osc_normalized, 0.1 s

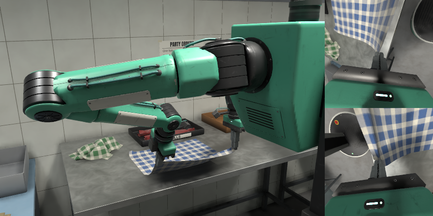R 374 -96 101, 0 0 -100, 100 -6 0, 2. L 377 264 114, 40 -4 -92, -92 6 -40, 2. Base. Camera -421 677 567, 85 -46 -27, -48 -87 -3

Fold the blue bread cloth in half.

[0.032, -0.004, 0.056, -0.002, 0.009, 0.000, 0.93, 0.043, -0.001, 0.060, 0.006, 0.058, -0.001, 0.93, 0.000, 0.000, 0.000]
